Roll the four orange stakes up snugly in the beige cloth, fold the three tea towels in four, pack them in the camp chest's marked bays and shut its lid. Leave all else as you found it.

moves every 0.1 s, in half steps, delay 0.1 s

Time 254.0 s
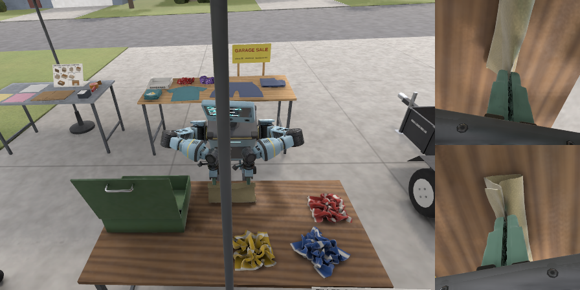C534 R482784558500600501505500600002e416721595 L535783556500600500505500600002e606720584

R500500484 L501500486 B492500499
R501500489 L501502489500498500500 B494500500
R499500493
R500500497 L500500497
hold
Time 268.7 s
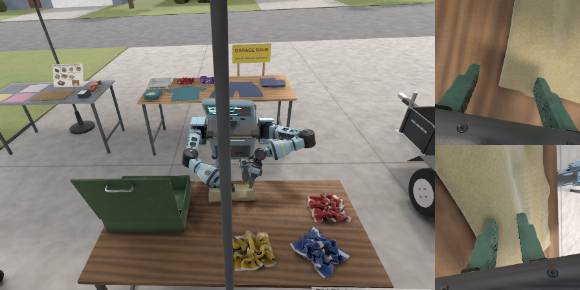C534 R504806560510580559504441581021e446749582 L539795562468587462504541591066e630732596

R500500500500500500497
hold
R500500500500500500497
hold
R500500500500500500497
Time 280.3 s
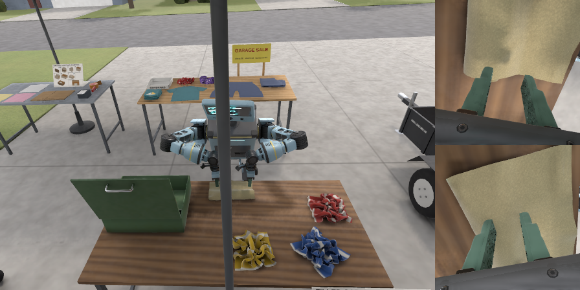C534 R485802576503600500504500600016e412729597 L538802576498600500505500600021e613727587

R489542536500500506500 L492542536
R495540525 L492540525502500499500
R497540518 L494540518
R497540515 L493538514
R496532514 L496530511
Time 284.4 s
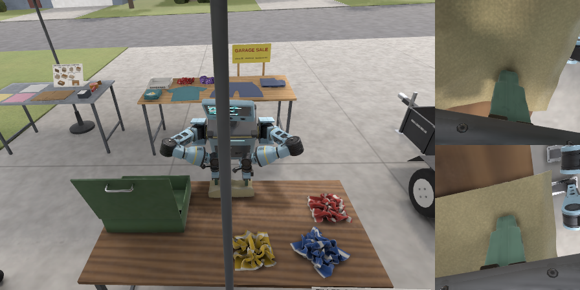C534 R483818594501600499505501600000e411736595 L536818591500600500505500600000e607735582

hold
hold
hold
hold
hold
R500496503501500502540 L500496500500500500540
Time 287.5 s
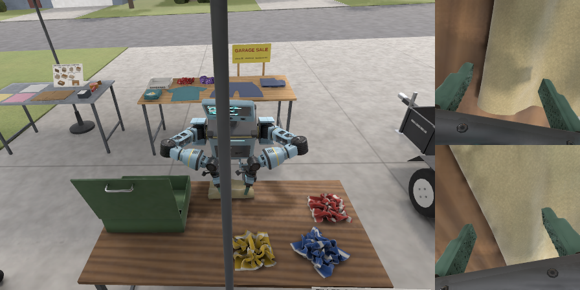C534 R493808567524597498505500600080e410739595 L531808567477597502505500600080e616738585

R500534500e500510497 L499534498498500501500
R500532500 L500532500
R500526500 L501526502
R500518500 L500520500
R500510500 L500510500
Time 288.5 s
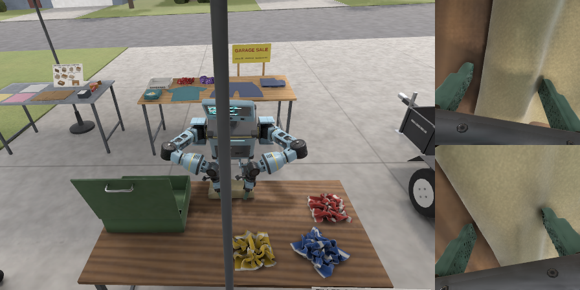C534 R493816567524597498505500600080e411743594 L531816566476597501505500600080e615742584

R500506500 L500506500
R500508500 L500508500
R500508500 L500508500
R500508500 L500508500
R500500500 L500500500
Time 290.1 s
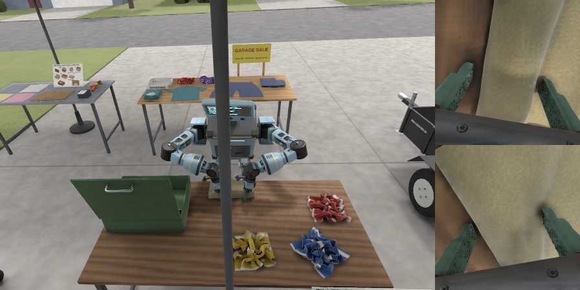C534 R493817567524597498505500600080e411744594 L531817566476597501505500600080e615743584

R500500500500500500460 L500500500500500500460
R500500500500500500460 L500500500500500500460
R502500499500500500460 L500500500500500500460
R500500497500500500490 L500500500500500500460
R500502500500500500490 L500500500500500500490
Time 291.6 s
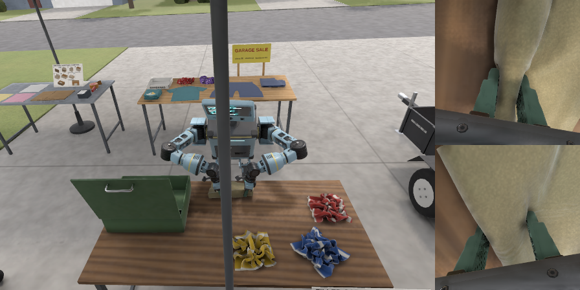C534 R493816566525597499505500600043e411743594 L530816566476597501505500600020e615743584

L502502499499500498490
hold
L502502499
hold
hold
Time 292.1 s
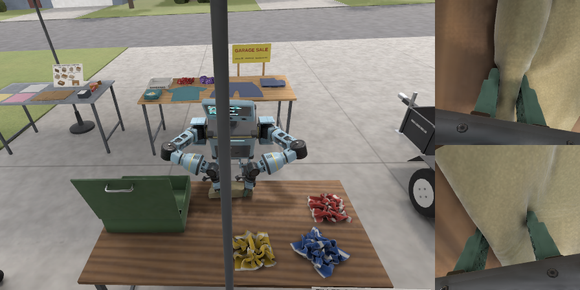C534 R493816567525597498505500600043e411744594 L530816567476597501506500600020e615743584

hold
hold
hold
hold
hold
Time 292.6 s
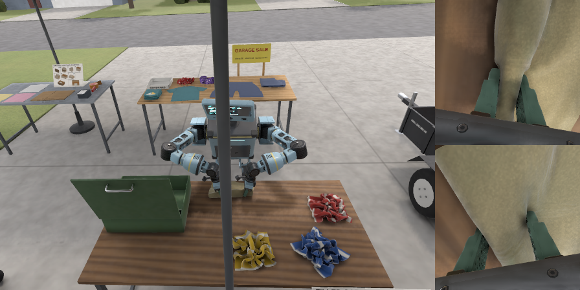C534 R493816567525597499505500600043e411744594 L530816567476597501506500600019e615743584

hold
hold
hold
L502502499500498500500
hold
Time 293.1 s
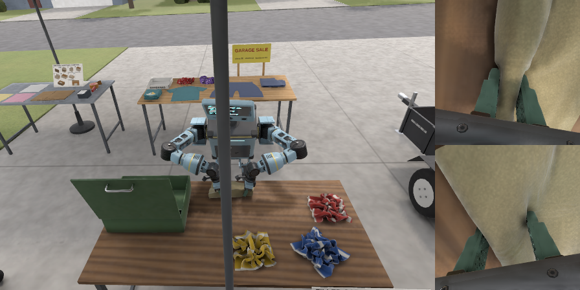C534 R493816567525597499505500600043e411744594 L530816567476597501506500600019e615743584

hold
hold
hold
hold
hold
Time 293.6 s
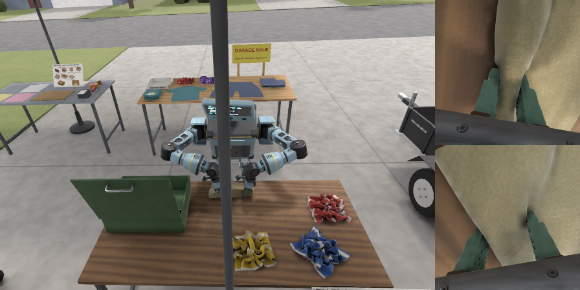C534 R493816567525597498505500600043e411744594 L531816567476597501505500600019e615743584

hold
hold
hold
hold
hold
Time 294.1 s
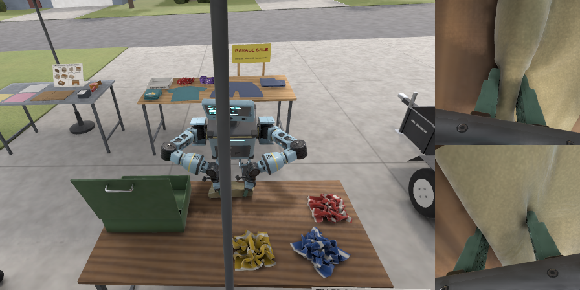C534 R493816567525597499505500600043e411744594 L531816567476597501505500600019e615743584

hold
hold
hold
hold
hold
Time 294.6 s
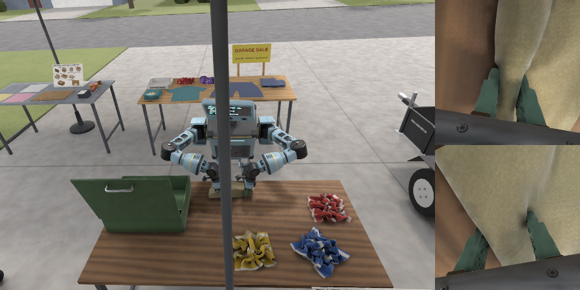C534 R493816567525597499505500600043e411743594 L531816567476597501506500600019e615743584

hold
hold
hold
hold
hold
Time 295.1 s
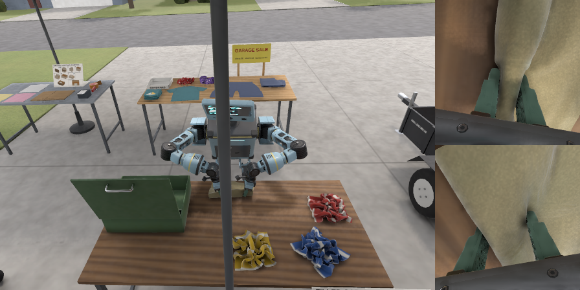C534 R493816567525597498505501600043e411743594 L531816567476597501505500600019e616743584

hold
hold
R499508498
hold
hold
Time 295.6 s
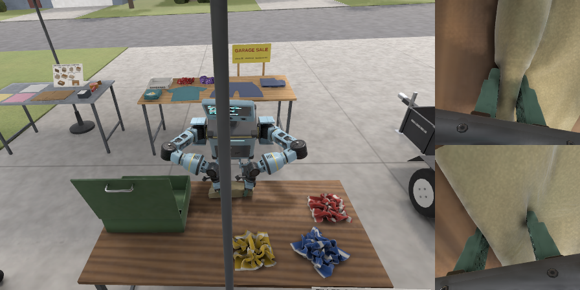C534 R493816567525597499505500600043e411744594 L531816567476597501505500600019e616743584

hold
hold
hold
hold
hold
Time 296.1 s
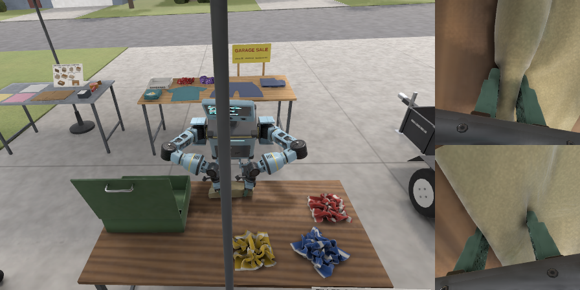C534 R493816567525597498505500600043e411743594 L531816567476597501505500600019e616743584

hold
hold
hold
hold
hold
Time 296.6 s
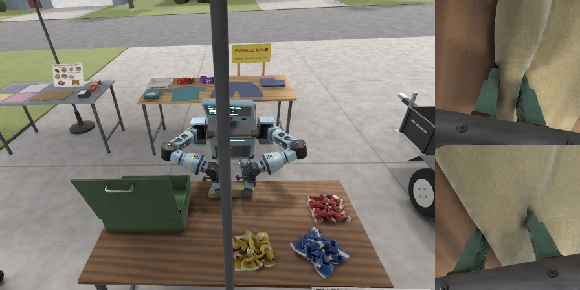C534 R494816567525597499505500600043e411744594 L531816567476597501505500600019e616743584

hold
hold
hold
hold
hold
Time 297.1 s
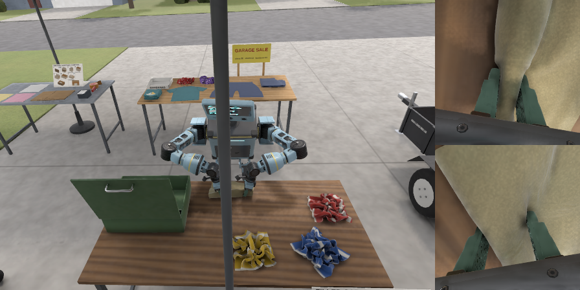C534 R494816567525597499505500600043e411744594 L531816567476597501505500600019e616743584

hold
hold
hold
hold
hold
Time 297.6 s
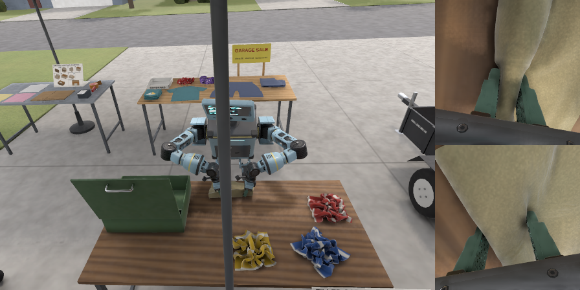C534 R494816567525597498505501600043e411743594 L531816567476597501505500600019e616743584

hold
hold
hold
hold
hold
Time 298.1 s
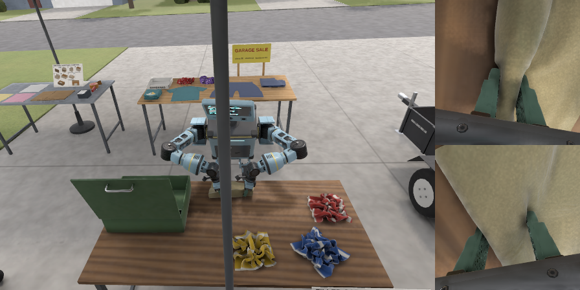C534 R493816567525597499505500600043e411744594 L531816567476597501505500600019e616743584

hold
hold
hold
hold
hold
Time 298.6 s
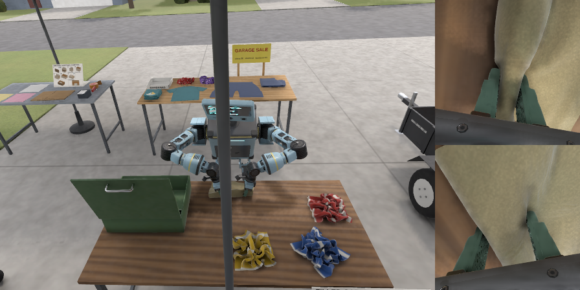C534 R494816567525597498505500600043e411743594 L531816567476597501505500600019e616743584

hold
hold
hold
hold
hold
hold
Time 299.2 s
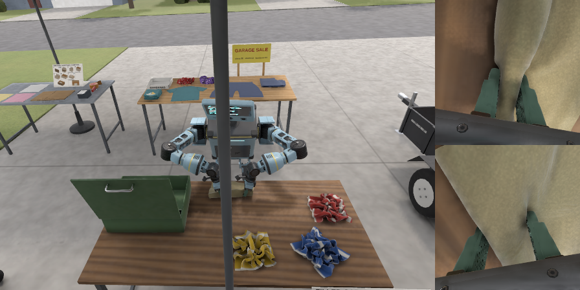C534 R494816567525597499505500600043e411744594 L531816567476597501505500600019e616743584

hold
hold
hold
hold
hold
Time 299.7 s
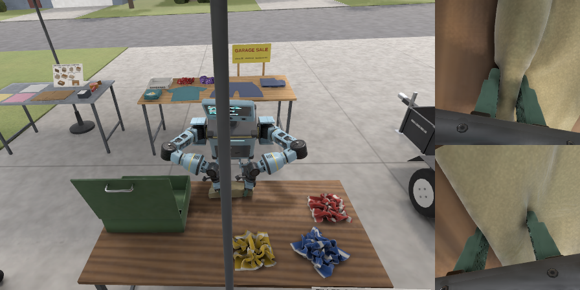C534 R494816567525597498505500600043e411744594 L531816567476597501505500600019e616743584

hold
hold
hold
hold
hold
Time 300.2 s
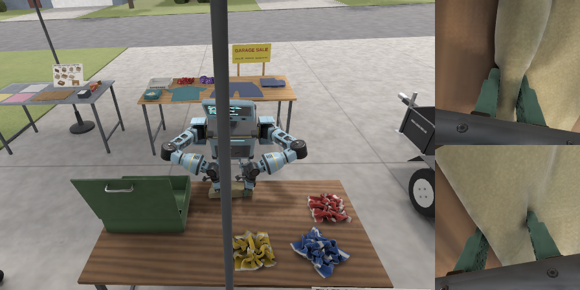C534 R494816567525597498505501600043e411743594 L531816567476597501505500600019e616743584

hold
hold
hold
hold
hold
hold
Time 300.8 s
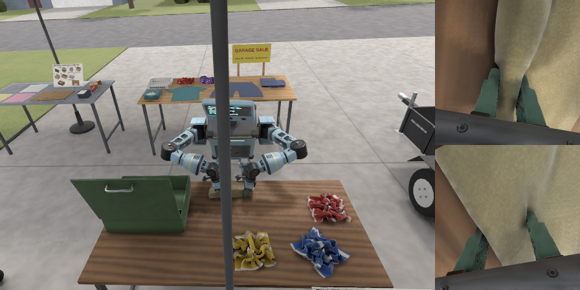C534 R494816567525597499505500600043e411744594 L531816567476597501505500600019e616743584

hold
hold
hold
hold
hold
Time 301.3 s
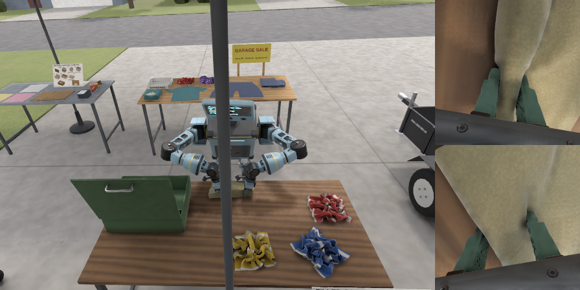C534 R494816567525597499505500600043e411744594 L531816567476597501505500600019e616743584

hold
hold
hold
hold
hold
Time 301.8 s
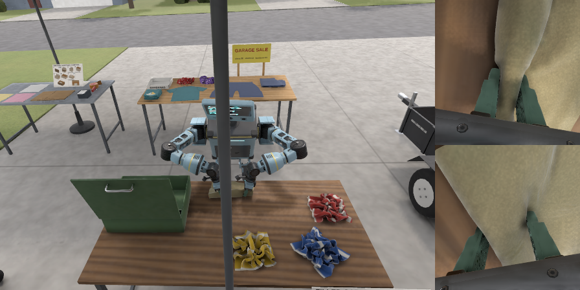C534 R494816567525597498505500600043e411743594 L531816567476597501505500600019e616743584

hold
hold
hold
hold
hold
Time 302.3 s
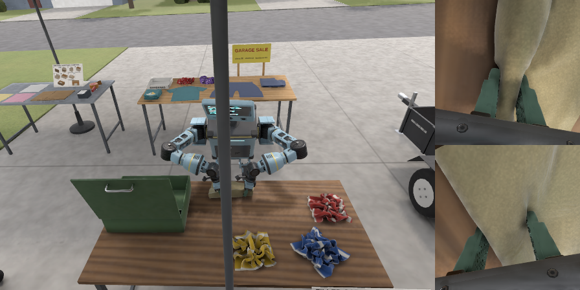C534 R494816567525597498505500600043e411744594 L531816567476597501505500600019e616743584

hold
hold
hold
hold
hold
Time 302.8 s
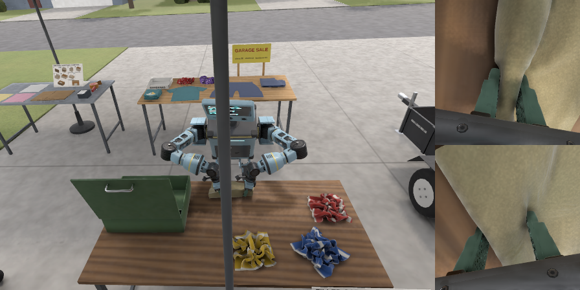C534 R494816567525597499505500600043e411744594 L531816567476597501505500600019e616743584

hold
hold
hold
hold
hold
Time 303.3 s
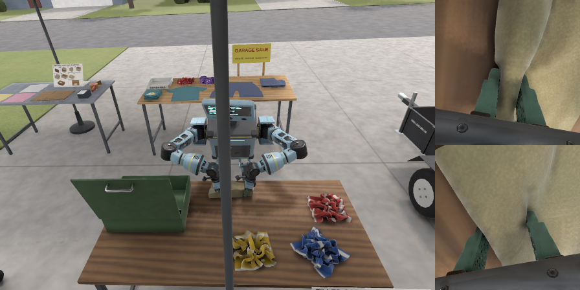C534 R494816567525597499505500600043e411744594 L531816567476597501505500600019e616743584

hold
hold
hold
hold
hold
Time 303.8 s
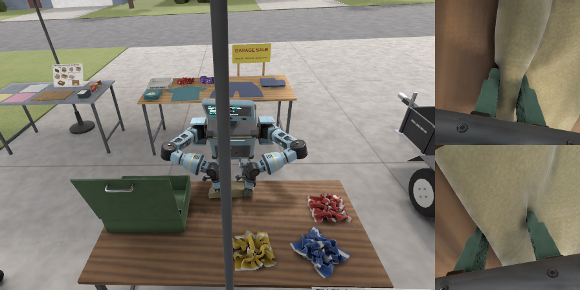C534 R494816567525597498505500600043e411744594 L531816567476597501505500600019e616743584

hold
hold
hold
hold
hold
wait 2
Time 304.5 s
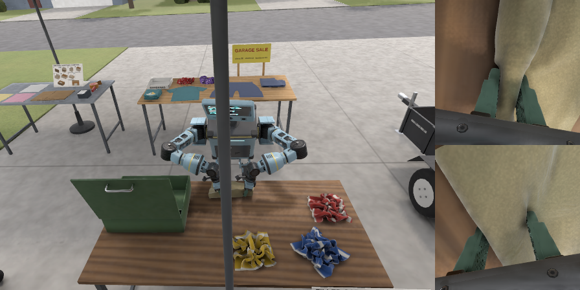C534 R494816567525597498505500600043e411744594 L531816567476597501505500600019e616743584

hold
hold
hold
hold
hold
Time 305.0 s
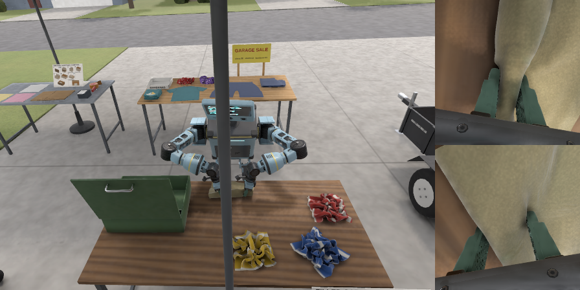C534 R494816567525597498505500600043e411744594 L531816567476597501505500600019e616743584

hold
hold
hold
hold
hold
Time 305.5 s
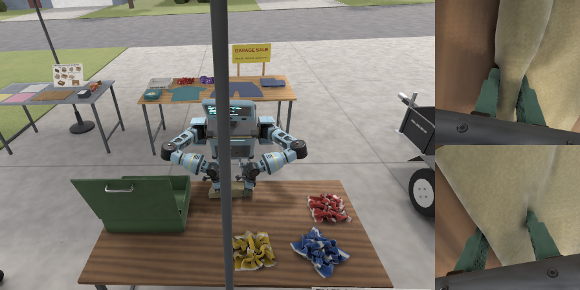C534 R494816567525597498505500600043e411743594 L531816567476597501505500600019e616743584

hold
hold
hold
hold
hold
hold
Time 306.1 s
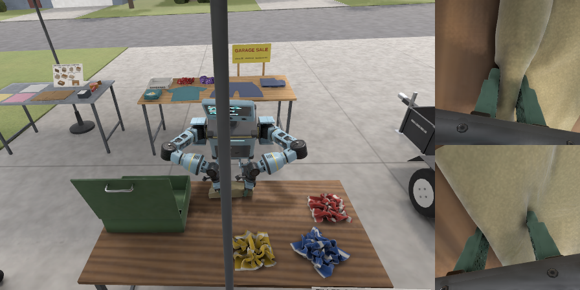C534 R494816567525597498505500600043e411744594 L531816567476597501505500600019e616743584

hold
hold
hold
hold
R497508481 L500502479
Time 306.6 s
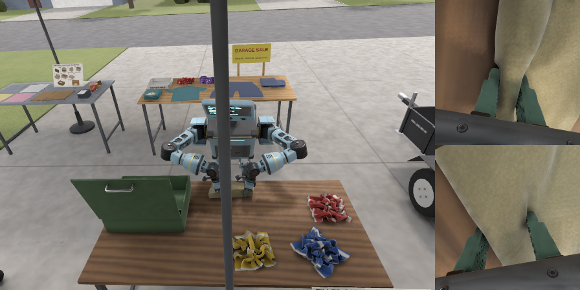C534 R494816567525597498505500600043e411744594 L531816567476597501505500600019e616743584

R496506459 L499502456
R495506433 L498502430
R495508415 L497502413
R494508407 L497502408
R496506406 L496502406e459510483
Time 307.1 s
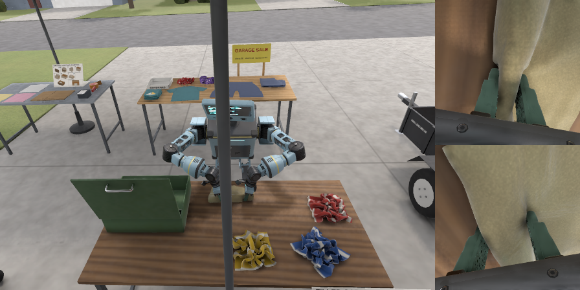C534 R493816551525597499505500600043e417747591 L530816551476597502505500600019e610746581

R497504410e546510479 L497500410e453504482
R497496416e545504482 L498490418e454504484
R496462437497500503490 L498456436
R498422464498500501490 L499418462
R499396498500500500490 L499394493
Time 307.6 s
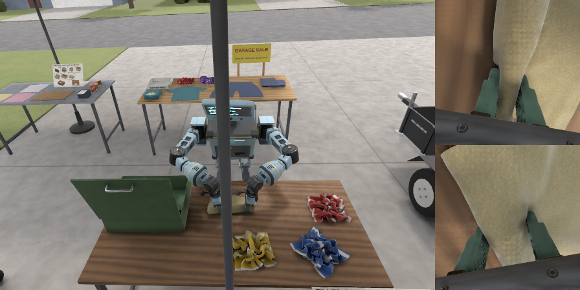C534 R492813531524597498505500600042e426747587 L529813531476597502505499600019e601746578

R499400527 L500398521
R502438567 L502436561
R505480604e445470528 L504478594
R505510622e445480528 L506510611
R502524616501500502490 L506526611e548490522
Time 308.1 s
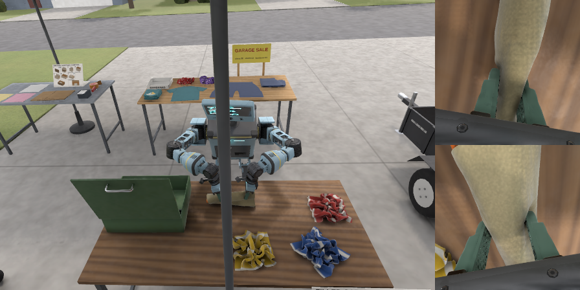C534 R492795541525597498505501600041e420737591 L529794541476597501505501600019e607736582

R502544607501500502490 L505544604
R501554599503498500490 L504554597
R500562589503498500500 L503562587
R501562578 L504562575
R501556562 L504556560e508516501
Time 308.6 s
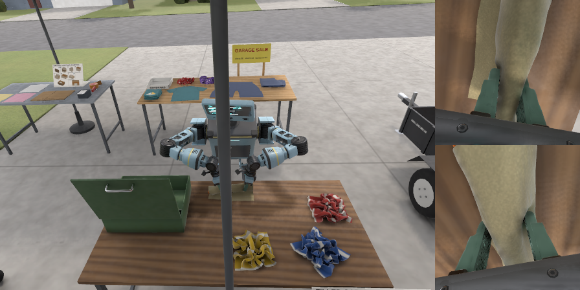C534 R494808571524597497506501600040e409740596 L531807571476597501505500600019e617739586

R499546545 L504546544
R499530530e500506497 L503530529
R498518520 L502516517
L501510507
hold
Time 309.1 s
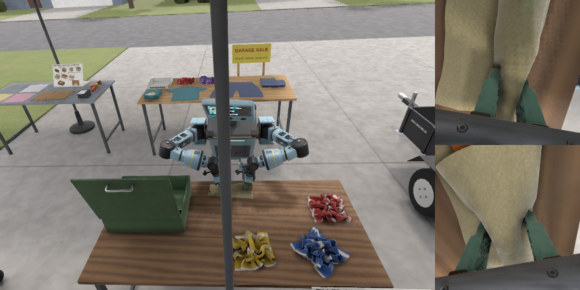C534 R494815579524597497505502600040e409741596 L531815580476597501505500600019e618741586

L502506499
R498516501
hold
hold
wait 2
R497514500510500502500 L503504497509498498500
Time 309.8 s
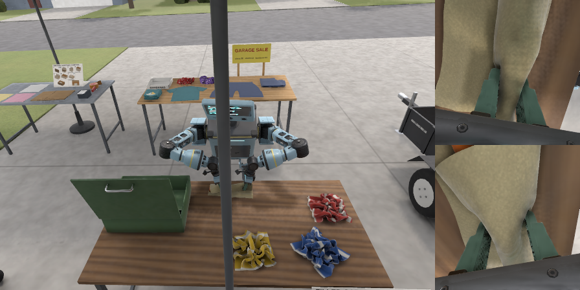C534 R494815580524597497505501600041e408741596 L531816580475597501505500600019e618741586

R499512498518500500500 L503502497517498498500
R497510497527500501500 L502500496526500496500
R496508495534500500500 L500498494531500497500
R498506494540500500500 L502496493536498498500
R498506494540500500500 L502496493537498497500
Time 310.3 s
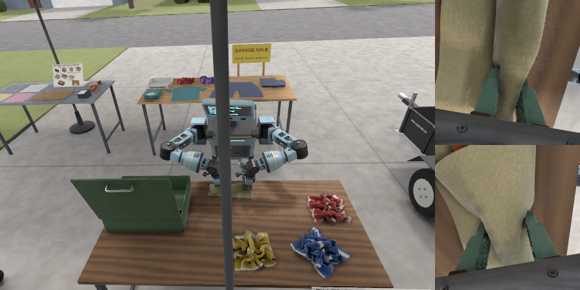C534 R494815579525596514505485599040e409744595 L531815580477596518505483598019e617744585

R498506494540500500500 L500496494537498497500e480516488
R496506493540500500500 L500494494539498496500
R496506493540500500500 L499494493539500496500
R496506493540500500500e531528484 L501494492538500499500
R496506493538500499500e534526484 L499494493538498499500
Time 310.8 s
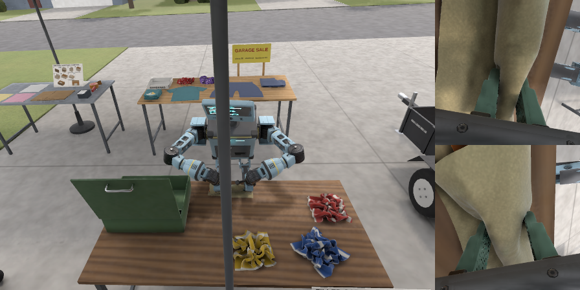C534 R494813578527585546505451587040e415751591 L531814578479584549504450587019e611750581

R498506491537500500500 L499496493537498497500
R498508491534498500500 L499496493534500497500
R499508493531498500500 L499496493530500498500
R499508496518500500500 L500498494518500500500
hold
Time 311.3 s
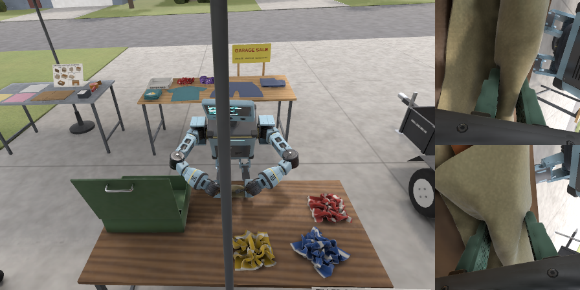C534 R494812576528563572503424565040e425759587 L531812577480563575503424565019e602758579

hold
R498510501500500500513 L500500500500500500513
R498508501 L500498500
R498506501 L498496501
R499510498498500501500 L500496500
